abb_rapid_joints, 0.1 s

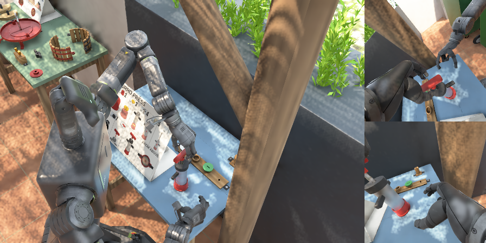R joints 42 44 -76 111 45 -21 74, 377 14 69, -22 79 -58, 97 26 -1, 79, tips 15 0 124, 24 93 126, 7 94 125, -10 40 66, -21 39 60. L joints 124 60 -120 138 75 -48 44, 345 140 239, 1 -1 -100, -76 66 -1, 43, tips 14 -18 125, 24 -75 125, 7 -76 125, -10 -41 64, -22 -39 59. Torso joints 381. Base. Camera 298 -715 1352, 3 68 -74, 100 -3 2
T_ROB_R: MoveAbsJ [42.2,44.5,-76.2,111.2,45.1,-20.6,74.4], vmax, fine, tool0;
T_ROB_R: g_MoveTo 78.7;
T_ROB_R: Set_thumb [15.2,-0.2,124.1];
T_ROB_R: Set_index [24.1,93.2,125.6];
T_ROB_R: Set_middle [6.5,93.9,125.4];
T_ROB_R: Set_ring [-9.6,40.1,65.8];
T_ROB_R: Set_little [-21.0,39.3,59.8];
T_ROB_L: MoveAbsJ [123.6,59.9,-120.0,138.0,74.8,-47.8,44.0], vmax, fine, tool0;
T_ROB_L: g_MoveTo 42.6;
T_ROB_L: Set_thumb [14.5,-18.0,124.7];
T_ROB_L: Set_index [23.6,-75.4,125.4];
T_ROB_L: Set_middle [6.6,-75.7,125.2];
T_ROB_L: Set_ring [-10.1,-40.6,64.1];
T_ROB_L: Set_little [-21.6,-39.4,58.5];
Set_torso [381.0];
Set_base [0.0,0.0,0.0];

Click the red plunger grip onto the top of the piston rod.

T_ROB_R: MoveAbsJ [42.2,44.5,-76.0,111.4,45.0,-20.8,74.5], vmax, fine, tool0;
T_ROB_R: g_MoveTo 78.9;
T_ROB_R: Set_thumb [15.2,-0.1,124.1];
T_ROB_R: Set_index [24.1,93.1,125.6];
T_ROB_R: Set_middle [6.6,93.7,125.3];
T_ROB_R: Set_ring [-9.6,40.0,65.6];
T_ROB_R: Set_little [-21.7,39.4,59.4];
T_ROB_L: MoveAbsJ [130.0,63.5,-119.4,138.2,84.3,-50.4,37.5], vmax, fine, tool0;
T_ROB_L: g_MoveTo 42.9;
T_ROB_L: Set_thumb [14.6,-18.7,124.7];
T_ROB_L: Set_index [23.6,-75.7,125.5];
T_ROB_L: Set_middle [6.6,-75.0,125.6];
T_ROB_L: Set_ring [-10.1,-40.7,65.4];
T_ROB_L: Set_little [-21.3,-39.5,58.7];
Set_torso [380.1];
